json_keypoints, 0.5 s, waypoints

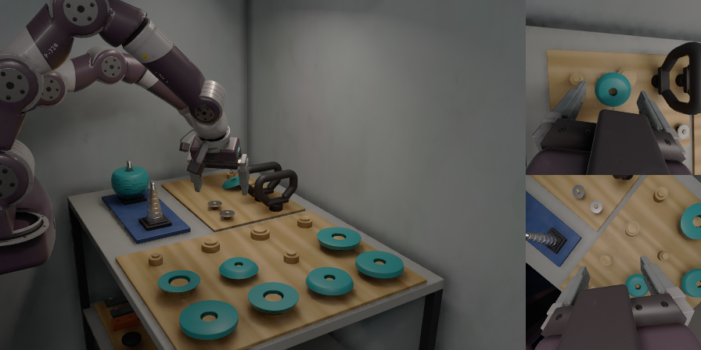R 486 -180 174, 27 32 -91, 76 -64 0, 94. L 702 198 75, 47 -22 -85, -20 -97 14, 94. Base. Camera 16 -1146 579, 48 81 -33, 86 -51 1
{"right": {"points": [453.7, -218.0, 283.5, 442.2, -143.3, 174.3, 529.4, -216.8, 174.3]}, "left": {"points": [645.8, 224.6, 177.4, 690.5, 142.8, 82.8, 713.6, 253.3, 66.8]}, "base": [0.0, 0.0, 0.000]}

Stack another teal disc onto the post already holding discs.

{"right": {"points": [453.8, -217.9, 283.5, 442.3, -143.3, 174.2, 529.5, -216.8, 174.3]}, "left": {"points": [646.1, 234.3, 175.3, 679.9, 145.8, 82.1, 720.1, 251.3, 66.3]}}
